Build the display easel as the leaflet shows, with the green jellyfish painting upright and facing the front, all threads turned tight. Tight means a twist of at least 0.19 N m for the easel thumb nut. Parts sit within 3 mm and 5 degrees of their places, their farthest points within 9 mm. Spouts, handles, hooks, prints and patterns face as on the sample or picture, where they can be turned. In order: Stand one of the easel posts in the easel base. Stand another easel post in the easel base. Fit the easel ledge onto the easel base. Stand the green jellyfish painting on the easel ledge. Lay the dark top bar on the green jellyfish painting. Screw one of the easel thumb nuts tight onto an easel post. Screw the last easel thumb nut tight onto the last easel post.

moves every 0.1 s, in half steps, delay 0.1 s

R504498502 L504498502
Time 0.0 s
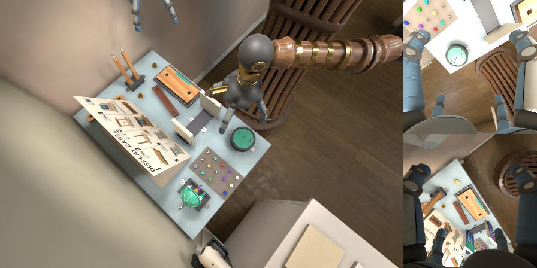C572 R446654440500600500586500449195t500390679i609500679m500609679r391500679e545609424 L528663331500600500414500551195t500610679i610500679m500390679r390500679e632598346

B503500502
B510501506
B519501512
L501502494 B527502518
B535503522
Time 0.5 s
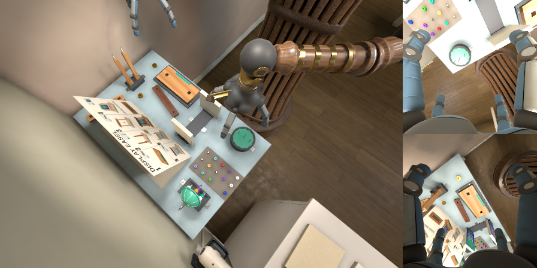C572 R444653432500600499587499451195t500390679i609500679m500609679r391500679e544609419 L529662325500600500413500549195t500610679i610500679m500390679r390500679e632598343

B540503525
B542503527
B542503527
B540503526
B535503523
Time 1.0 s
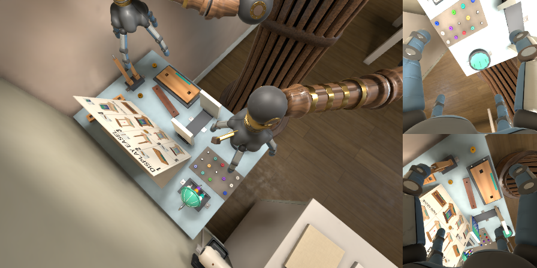C572 R437654393501600500592500460195t500390679i609500679m500609679r391500679e538609393 L532663296500600500408500540195t500610679i610500679m500390679r390500679e633598325

B529503519
B522502514
B513501509
hold
hold
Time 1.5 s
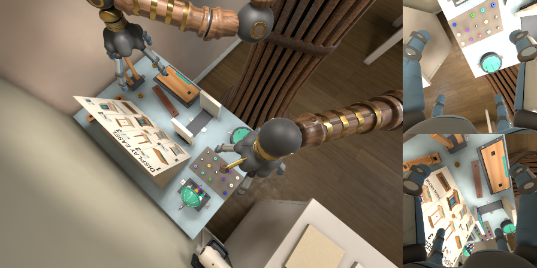C572 R435654372500600500594500465195t500390679i609500679m500609679r391500679e536609375 L536663280500600500406500535195t500610679i610500679m500390679r390500679e635598314

hold
hold
R502500494
hold
hold
